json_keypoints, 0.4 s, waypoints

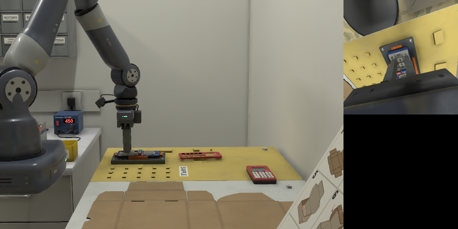R 338 221 42, 0 0 -100, 1 100 0, 22. Base. Camera 467 -1240 393, 1 99 -17, 100 -1 -1
{"arm": {"points": [337.3, 220.6, 161.5, 337.5, 199.9, 41.5, 337.7, 242.0, 41.6]}, "base": [0.0, 0.0, 0.000]}

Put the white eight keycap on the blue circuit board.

{"arm": {"points": [336.7, 220.3, 165.3, 337.0, 202.1, 45.2, 337.2, 239.4, 45.4]}, "base": [0.2, 0.1, 0.000]}
